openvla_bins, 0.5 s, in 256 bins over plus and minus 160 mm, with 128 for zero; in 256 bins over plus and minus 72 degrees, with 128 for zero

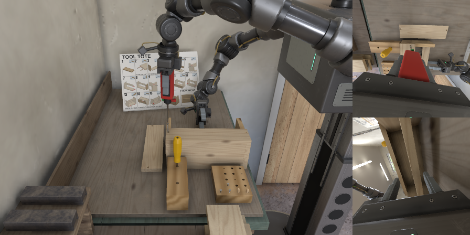R 117 33 1217, 0 58 -81, -1 81 58, 62. L -31 -103 968, -3 85 52, 19 -50 84, 42. Base. Camera 741, 1 -86 -51

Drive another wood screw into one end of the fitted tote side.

128 128 128 128 128 128 145 128 133 131 128 128 128 74 128 128 128
